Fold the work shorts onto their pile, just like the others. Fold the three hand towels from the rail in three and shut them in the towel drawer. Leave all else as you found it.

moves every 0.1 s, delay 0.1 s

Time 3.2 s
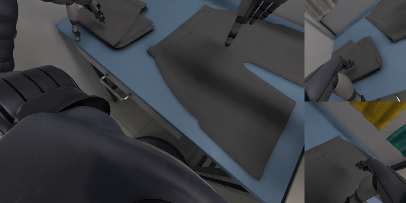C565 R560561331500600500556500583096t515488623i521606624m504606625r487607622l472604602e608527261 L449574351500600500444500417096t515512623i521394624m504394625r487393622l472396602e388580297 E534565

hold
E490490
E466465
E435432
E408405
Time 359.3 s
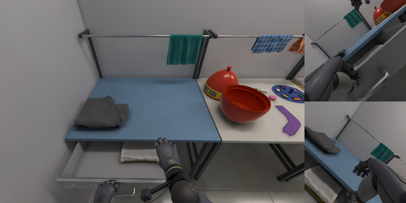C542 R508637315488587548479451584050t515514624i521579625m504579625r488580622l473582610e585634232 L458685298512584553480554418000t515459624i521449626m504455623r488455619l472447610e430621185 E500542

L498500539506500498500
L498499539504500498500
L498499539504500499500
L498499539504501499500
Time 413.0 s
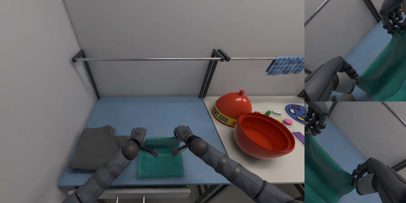C542 R538666352498595532470469590000t518546621i522560626m503558625r487553622l472555609e603620257 L488666350500595532477531408000t516455622i516440626m503445625r487449622l472448609e427634252 E500542

R500503473506500500500 L500503472506500501500
R500506473506499500500e502505470 L499507472506500501500
R499510473506499500500e500505469 L499511474506501500500
R499513475506500500500 L500512475506501500500
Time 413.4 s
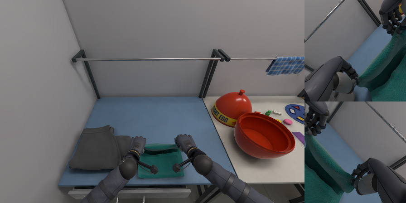C542 R538667340497591540470461587000t518546621i523560626m503558625r487553622l472554609e604623243 L487667338499591541476539411000t516455622i516440626m503445625r487449622l472448609e425636238 E500542

R499515477507500501500 L500514477506501500500
R500515480507499501500 L500515480507500500500e503499472
R500518482506499500500 L499518482507500500500e507499473
R500520485506500500500 L500520484506501500500
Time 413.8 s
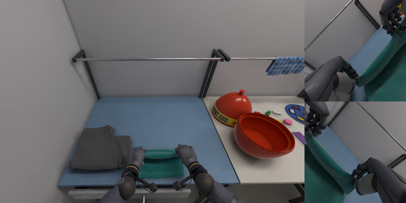C542 R538673331496587549469452582000t518546621i523560626m503558625r487553622l472554609e601626228 L487673328500587550475548416000t516455621i516440626m503444625r487449622l472448609e426636225 E500542

R500520487506500501500 L500521486505501500500
R499518489505499500500 L499519489505500500500
R499514493504499500500 L499516492504500500500e506500492
R500512495503500500500 L500512495e499500500
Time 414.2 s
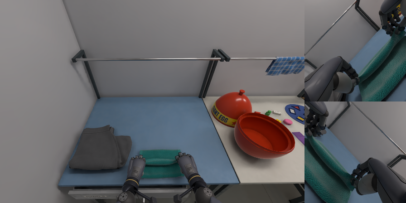C542 R538681325495582556469445577000t518546621i523560626m503558625r487553622l472554609e588630214 L487681322501582557475555420000t516455621i516439626m503444625r487449622l472448609e431635215 E500542

R501509497e477504488 L500506498501500500500
Re495500497
hold
hold
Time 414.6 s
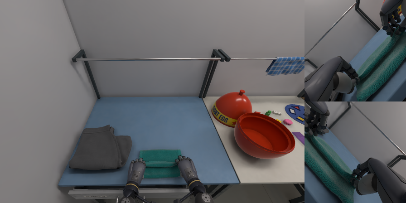C542 R538684323495581558469443576000t518546621i523560626m503558625r487553622l472554609e579632208 L488684321501581559475557422000t516455621i516439626m503444625r487449622l472448609e431635215 E500542

R500499500
hold
L499500501
hold
